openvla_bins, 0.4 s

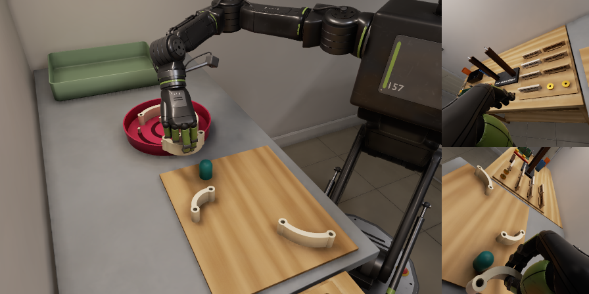R -81 -5 832, -2 79 61, 28 59 -76, 6, tips 15 34 124, 24 55 126, 7 56 125, -10 43 56, -22 42 51. L 403 41 497, -2 79 61, 57 -50 66, 96, tips 15 12 123, 21 -106 124, 4 -106 125, -13 -107 122, -28 -104 102. Base. Camera 610, 2 -79 -62

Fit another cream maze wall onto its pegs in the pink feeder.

110 110 150 128 173 165 0 128 128 128 128 128 128 128 128 128 128 128 128 128 128 128 128 128 128 128 128 128 255 128 128 128 128 128 128 128 128 128 128 128 128 128 128 128 128 128 128
